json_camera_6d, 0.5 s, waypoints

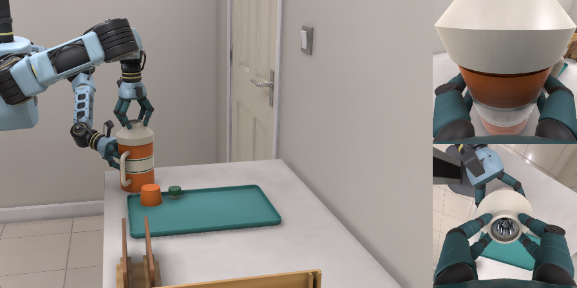R -260 -68 1630, 1 95 31, 80 -19 57, 39, tips 19 -27 130, 19 28 130, -19 28 131, -19 -27 131. L -268 45 1672, 86 35 -38, -48 27 -83, 105, tips 18 61 131, 19 -61 131, -19 -60 132, -19 60 131. Base. Camera 663, 0 -95 -31
{"right": {"position": [-0.260, -0.068, 1.630], "rotation": [-0.603, -0.244, 0.759, 0.798, -0.192, 0.572], "gripper": 0.039, "thumb": [0.019, -0.027, 0.130], "index": [0.019, 0.028, 0.130], "middle": [-0.019, 0.028, 0.131], "ring": [-0.019, -0.027, 0.131]}, "left": {"position": [-0.268, 0.045, 1.672], "rotation": [0.184, -0.898, -0.401, -0.479, 0.274, -0.834], "gripper": 0.105, "thumb": [0.018, 0.061, 0.131], "index": [0.019, -0.061, 0.131], "middle": [-0.019, -0.060, 0.132], "ring": [-0.019, 0.060, 0.131]}, "base": [0.000, 0.000, 0.000]}

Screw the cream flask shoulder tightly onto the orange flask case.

{"right": {"position": [-0.260, -0.065, 1.632], "rotation": [0.508, -0.270, 0.818, 0.862, 0.156, -0.483], "gripper": 0.024, "thumb": [0.018, -0.006, 0.123], "index": [0.019, -0.006, 0.116], "middle": [-0.019, -0.007, 0.116], "ring": [-0.019, 0.006, 0.116]}, "left": {"position": [-0.267, 0.046, 1.672], "rotation": [0.182, -0.898, -0.401, -0.478, 0.275, -0.834], "gripper": 0.090, "thumb": [0.018, 0.031, 0.134], "index": [0.020, -0.012, 0.131], "middle": [-0.018, -0.010, 0.131], "ring": [-0.018, 0.012, 0.131]}, "base": [0.000, 0.000, 0.000]}
